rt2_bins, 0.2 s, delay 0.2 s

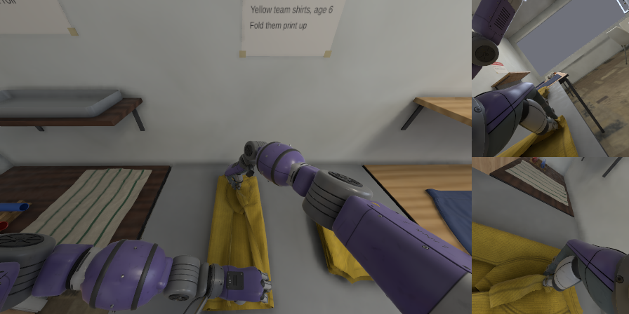R 611 -4 37, -6 -16 -98, 37 91 -17, 0, tips 16 39 125, 22 53 126, 4 51 125, -13 50 122. L 245 -70 33, 0 -50 -87, 0 87 -50, 0, tips 15 -38 125, 22 -51 126, 3 -50 125, -13 -50 122. Base. Head 0 40. Camera 164 0 583, 77 0 -64, 0 -100 0

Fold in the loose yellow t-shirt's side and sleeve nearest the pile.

0 128 130 129 132 128 128 147 128 128 127 128 129 128 128 129 127 129 129 128 128 129 128 136 128 128 148 129 128 128 128 126 128 129 128 128 128 126 128 128 128 128 128 128
